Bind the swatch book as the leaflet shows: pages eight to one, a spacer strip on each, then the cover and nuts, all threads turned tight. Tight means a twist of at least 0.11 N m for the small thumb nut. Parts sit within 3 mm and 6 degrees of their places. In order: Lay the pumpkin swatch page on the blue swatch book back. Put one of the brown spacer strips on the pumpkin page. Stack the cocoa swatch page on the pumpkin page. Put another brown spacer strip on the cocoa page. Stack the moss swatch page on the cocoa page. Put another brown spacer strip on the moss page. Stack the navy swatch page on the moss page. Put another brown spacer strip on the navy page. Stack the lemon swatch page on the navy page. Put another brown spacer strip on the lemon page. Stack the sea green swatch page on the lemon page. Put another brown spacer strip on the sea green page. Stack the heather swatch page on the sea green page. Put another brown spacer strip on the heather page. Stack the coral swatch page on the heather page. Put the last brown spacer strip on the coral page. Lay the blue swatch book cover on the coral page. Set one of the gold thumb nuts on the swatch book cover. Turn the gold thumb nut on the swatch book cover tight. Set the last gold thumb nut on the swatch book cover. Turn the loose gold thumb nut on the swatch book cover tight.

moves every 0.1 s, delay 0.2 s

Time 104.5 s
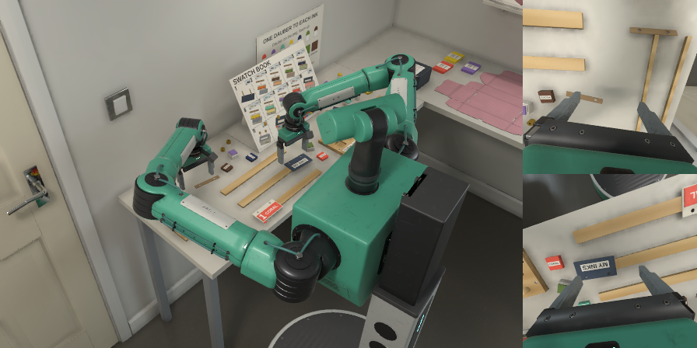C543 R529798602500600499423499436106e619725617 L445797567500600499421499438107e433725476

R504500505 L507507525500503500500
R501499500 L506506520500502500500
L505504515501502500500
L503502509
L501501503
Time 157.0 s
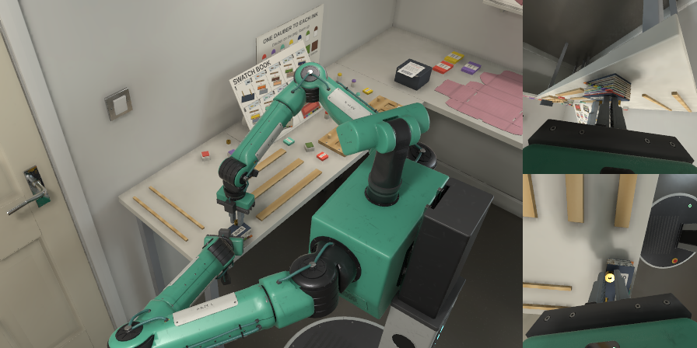C543 R478802522500600500588500453016e537711583 L473802506508561579400500510003e434744380

R501501500500500500510
R501501500500500500509
R501500500500499500500
R501499500
R501499500500487500500
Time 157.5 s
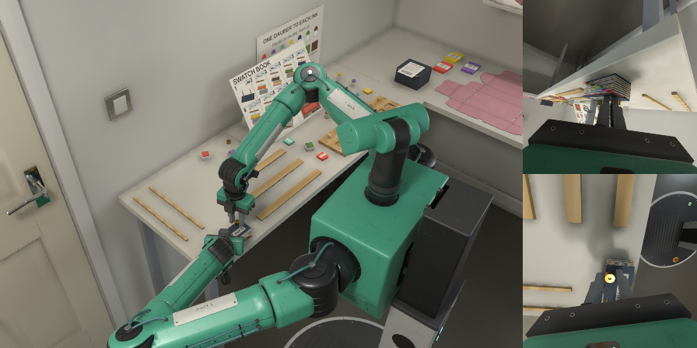C543 R478803522500600500588500453025e537711583 L473802506508561579400500510003e434744380

R501499500500465500500
R501499500500451501500e500506502
R501500500500446501500
R501499500500445500500
R501499500499445500500
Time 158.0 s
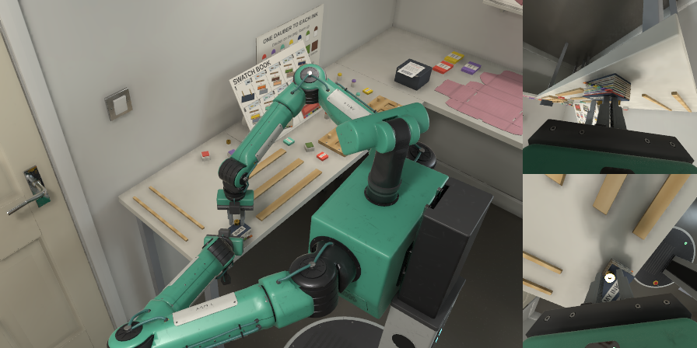C543 R478803522500600500599500516025e537714584 L473802506508561579400500510003e434744380

R501499501499446501500
R501500501500446501500e501505502
R501499500500445501500
R501499499500445500500
R502499500500445500500
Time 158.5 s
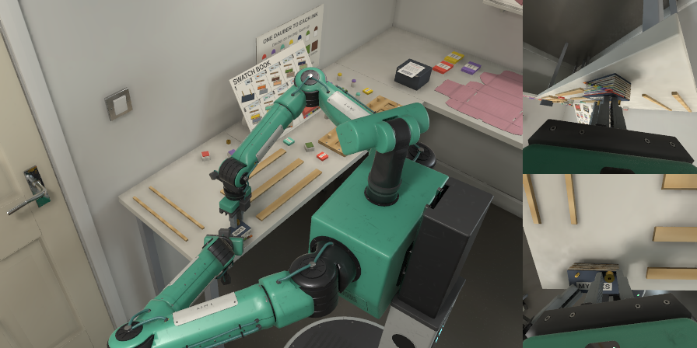C543 R477803522500600500526500597025e538717586 L473802506508561579400500510004e434744380

R501500500500445500500
R501499500499446501500e500505501
R501499500499445501500
R501499501500445501500
R501500501500445500500
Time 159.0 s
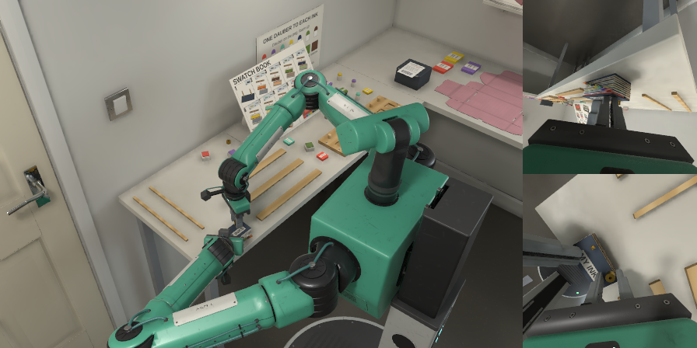C543 R478803522500600500437500578025e538720587 L473802506508561579400500510003e434744380

R501500500500445500500e500504501
R501499500500445500500
R501499500500445500500
R501499500499445501500
R501499501499445501500e501503501
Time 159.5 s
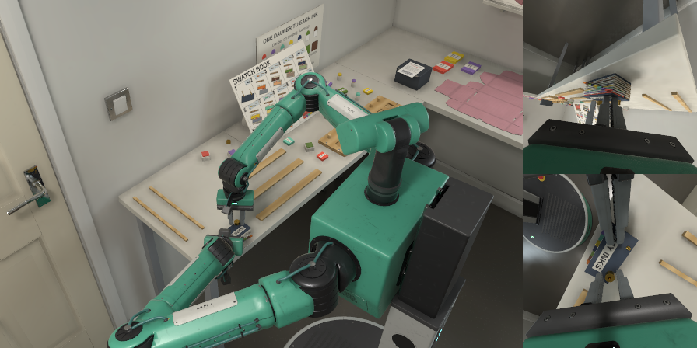C543 R478803522500600501401500484025e538723587 L473802506508561579400500510003e434744380

R502500500500446500500
R501499499500446500500
R501499500500445500500
R501499501500445500500
R501499500500446500500e500501500
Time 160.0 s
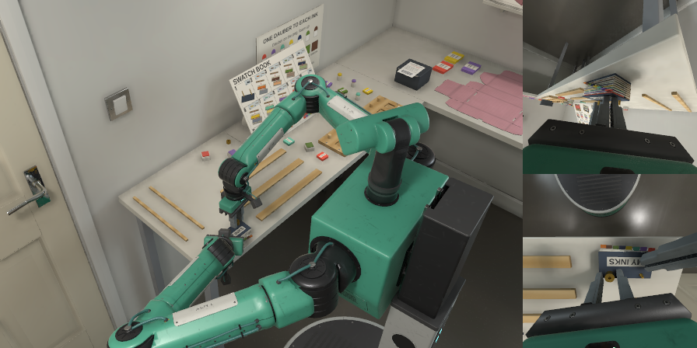C543 R478803522500600500464500407025e539725588 L473802506508561579400500510003e434744380

R501499500499445501500
R501499500499445501500
R501500501500457500500
R501500500500479500500
hold
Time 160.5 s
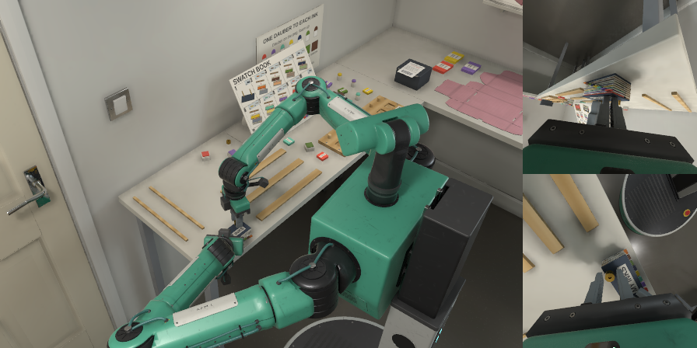C543 R478803522500600500559500419025e539727589 L473802506508561579400500510003e434744380

hold
hold
R501499500500501500486
hold
hold
hold
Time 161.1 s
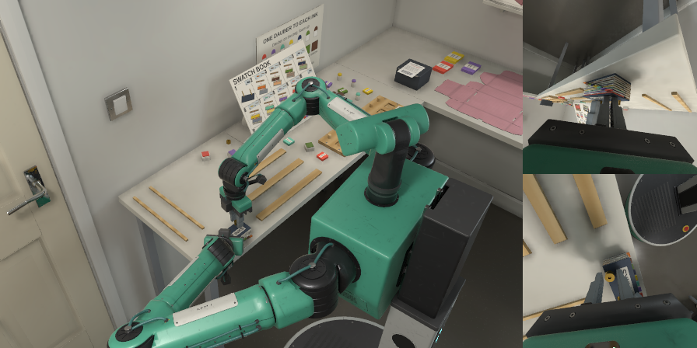C543 R478803522500600500560500420017e539727589 L473802506508561579400500510003e434744380

R501499500500512500500
R501500500501534500493e499495499
R501500500501550500500
R501500500500554500500
R501500500500554500500
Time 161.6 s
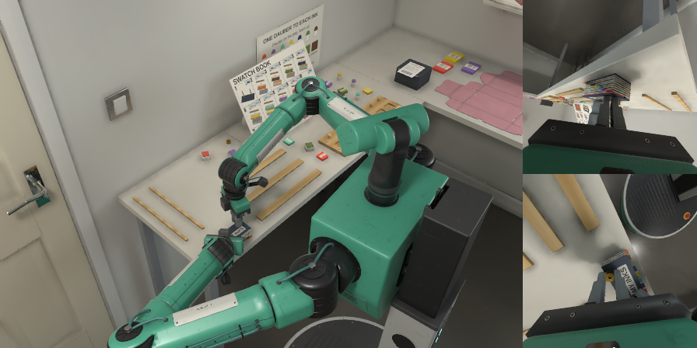C543 R478803522500600500529500404017e539725588 L473802506508561579400500510003e434744380

R501501500500555500500e499498499
R501501500500555500500
R501501500500554500500
R501501500500554500500
R501501500500555500500e499498499
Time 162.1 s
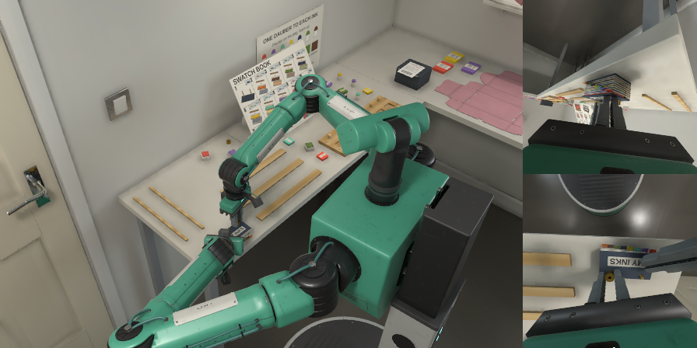C543 R478803522500600500425500434017e538724588 L473802506508561579400500510003e434744380

R501501500500555499500
R501501500500555499500e499495498
R501501500500555500500
R501501500500555500500
R501501500500555500500
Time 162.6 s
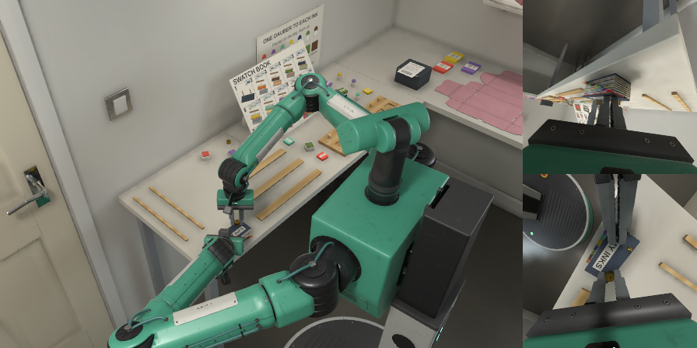C543 R478803522500600500402500521017e538722587 L473802506508561579400500510003e434744380

R501501500500555500500
R501501500500555500500e498497498
R501501500500555500500
R501501500500555499500
R501501500500555499500e498495497
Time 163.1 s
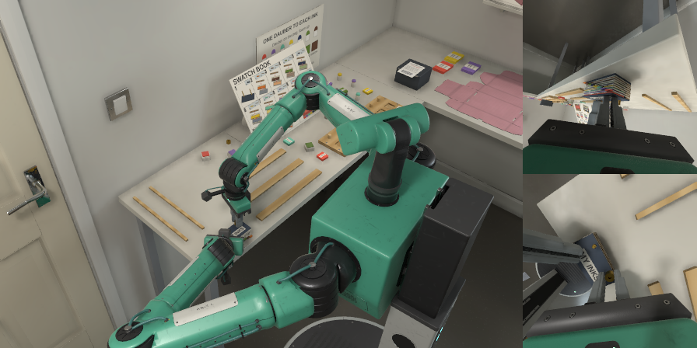C543 R478803522499600500479500598017e538720587 L473802506508561579400500510003e434744380

R501501500500555500500
R501501500501555500500
R501501501500555499500
R501501501500554499500e498493496
R501501501501554500500
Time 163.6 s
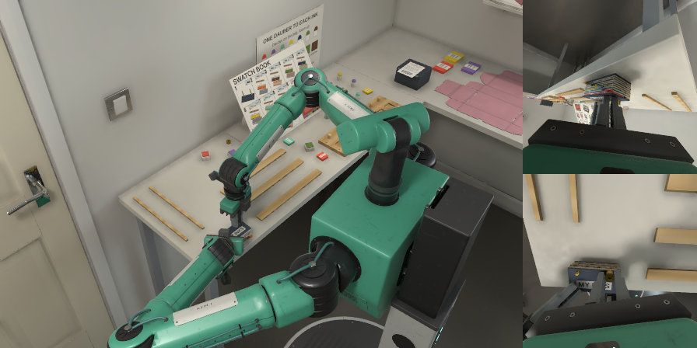C543 R478803522500600500567500574017e538717586 L473802506508561579400500510003e434744380

R501501500501555500500
R501501501500555500500
R501501501500555499500
R501501501500543499500
R501501501500521500500
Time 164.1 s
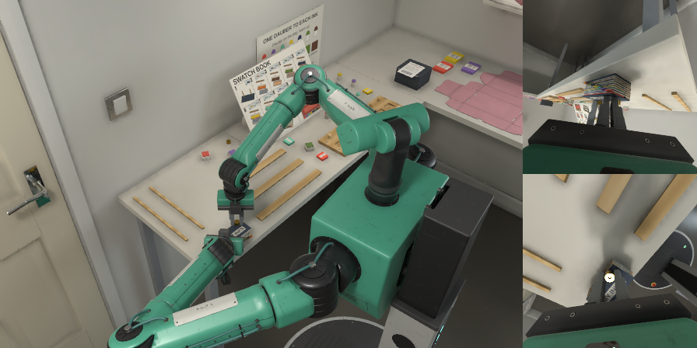C543 R478803522499600500598500480017e537713584 L473802506508561579400500510003e434744380

hold
hold
R501501501500500500510
R501501501500500500508
R501500500
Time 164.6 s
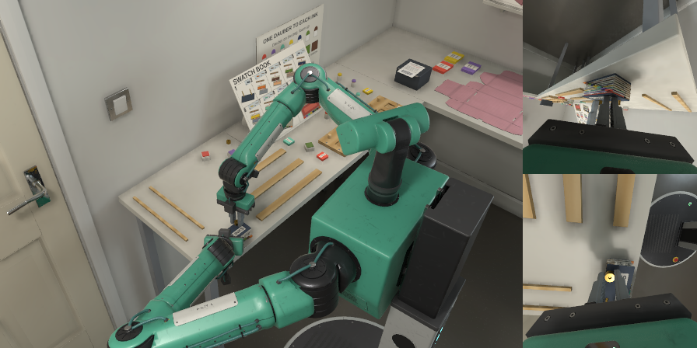C543 R478803522500600500588500452027e537712584 L473802506508561579400500510003e434744380

L501502500
R501499500500495500500
R501499500500476500500
R501499501500456501500
R501499501500447501500e501506503
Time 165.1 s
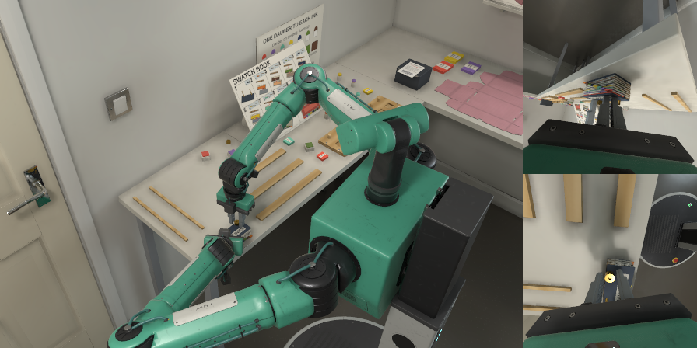C543 R478803522500600500594500467025e537713584 L473802506508561579400500510003e434744380

R501499500500446500500
R501499499500446500500
R501499500499446501500
R501499501499445501500
R501499500500445501500e500505501
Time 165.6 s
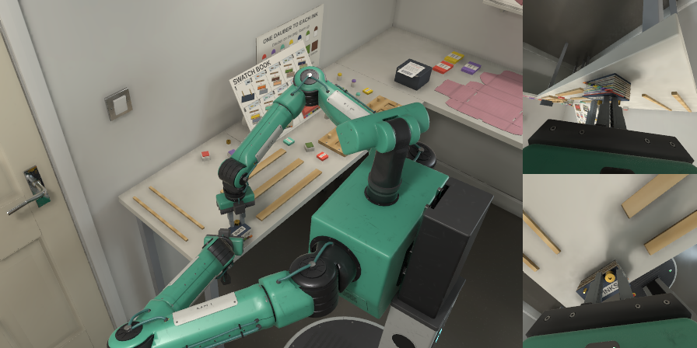C543 R478803522500600500584500555025e538717586 L473802506508561579400500510004e434744380

R501500500500445500500
R501499500500445500500
R501499500500445501500
R501499500500445501500e500505501
R502500500499446500500
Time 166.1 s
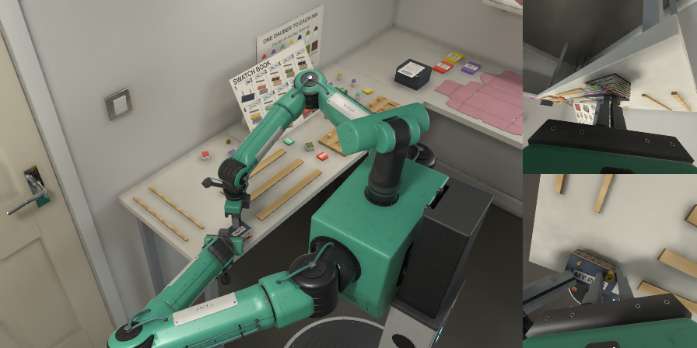C543 R477803522500600500484500599025e538720587 L473802506508561579400500510003e434744380

R501499500499446500500
R501499501500445501500e500502500
R501499501500445501500
R501499500500445500500
R501499500500446500500
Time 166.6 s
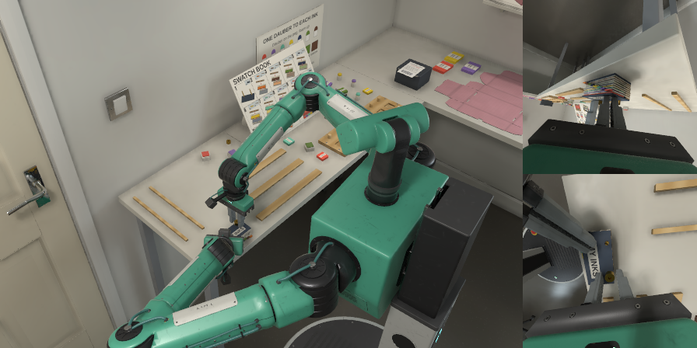C543 R478803522500600500411499545025e538722587 L473802507508561579400500510003e434744380

R501499500499446500500
R501499500499445500500e500504501
R501499500500445501500
R501500500500446501500
R502500500500445500500
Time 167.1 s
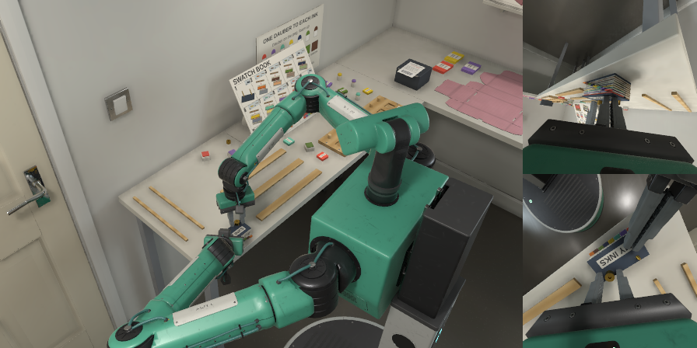C543 R477802522500600500422500437025e538724588 L473802507508561579400500510003e434744380

R501499500500445500500e500501500
R501499500500445500500
R501499500500446500500
R501499501499446501500
R501499501499449501500
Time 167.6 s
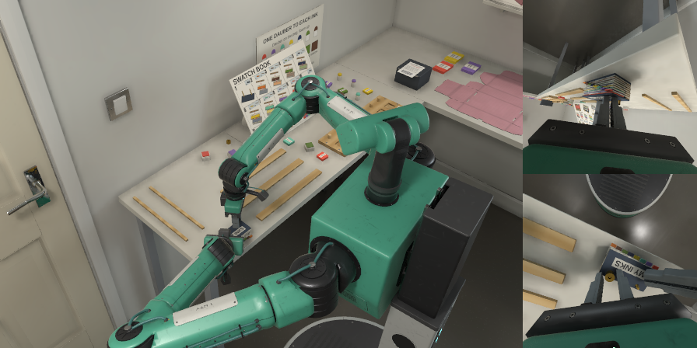C543 R478803522500600500515500401025e539726588 L473802506508561579400500510003e434744380

R501499500500468500500
R501499500500489500500
hold
hold
R501500500500500500486
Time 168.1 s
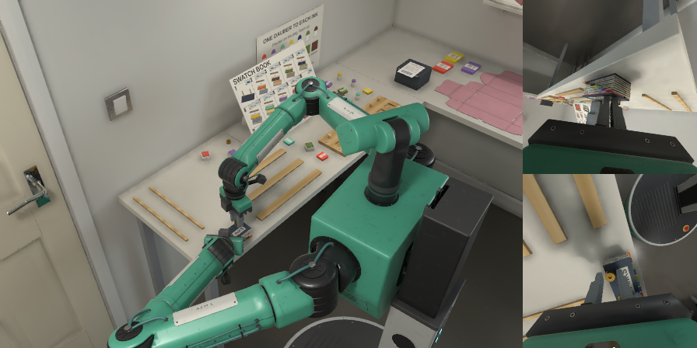C543 R478802522500600500560500420025e539727589 L473802506508561579400500510003e434744380

Re498497498
hold
hold
R501499500500504500500
R501499500501524500493
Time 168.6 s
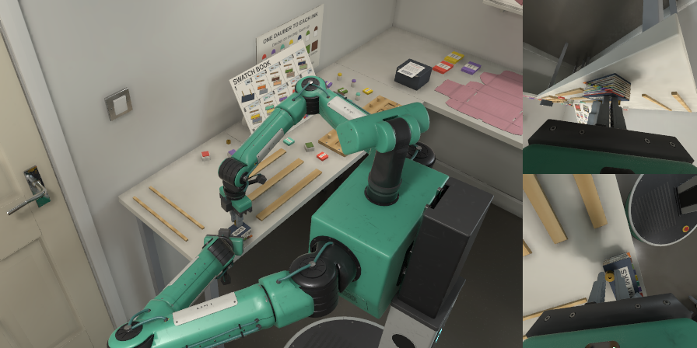C543 R478803522500600500560500420017e539726588 L473802506508561579400500510003e434744380

R501500500501544500500
R501500500500553500500
R501500500500554500500
R501500500500555500500e499498499
R501501500500555500500
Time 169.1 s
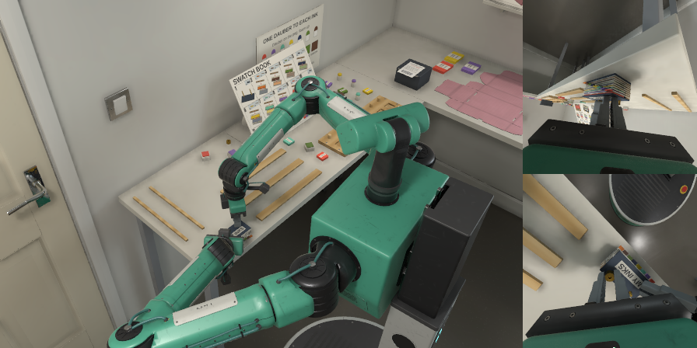C543 R478803522500600500498500400016e539726588 L473802506508561579400500510003e434744380

R501501500500554500500e499496498
R501501500500555500500
R501501500500555500500
R501501500500555500500
R501501500500554500500
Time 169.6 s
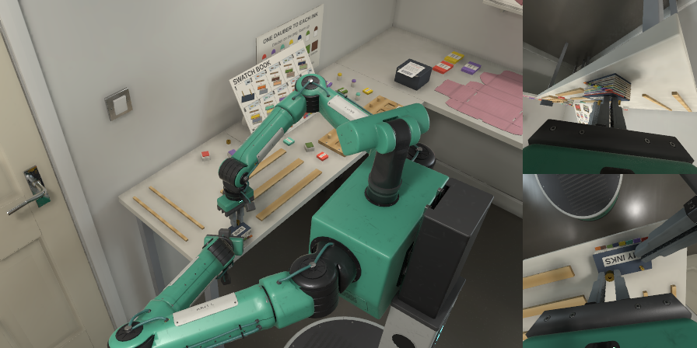C543 R478803522500600500413500451016e539724588 L473802506508561579400500510003e434744380

R501501500500555500500e499497499
R501501500500555500500
R501501500500555499500
R501501500500555499504e499495498
R501501500500555500500
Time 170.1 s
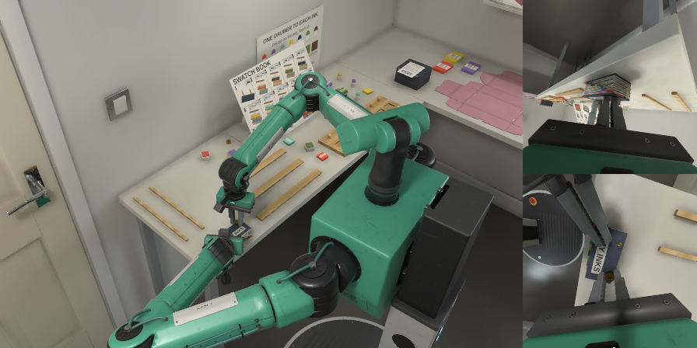C543 R478803522500600500414500551016e538722587 L473802506508561579400500510003e434744380

R501501500500554500500
R501501500500554500500
R502501500500555500500
R502501500500555499500
R502501500500555499500e498494497
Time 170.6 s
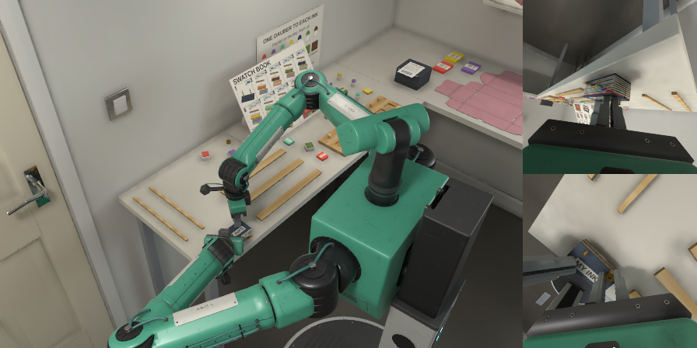C543 R477803522499600500511500599016e538719587 L473802507508561579400500510003e434744380

R501501500500555499500
R501501500501554499500
R501501500501555499500
R501501500500555500500
R501501500500555500500
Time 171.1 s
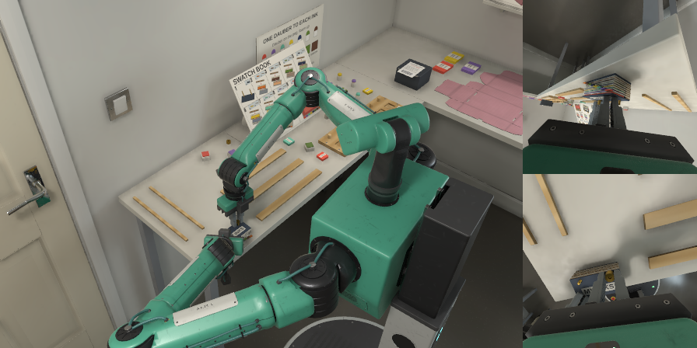C543 R478803522500600500591500540016e537716585 L473802506508561579400500510003e434744380

R501501500500554500500e498492496
R501501500500550500500
R501501500500532500500
hold
R501501500500502500500
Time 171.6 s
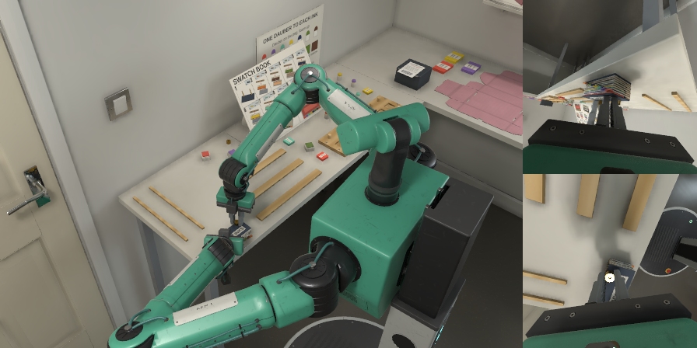C543 R478803522499600500590501457016e537712584 L473802506508561579400500510003e434744380

hold
hold
R501501500500499500510
R501501500500499500509
hold
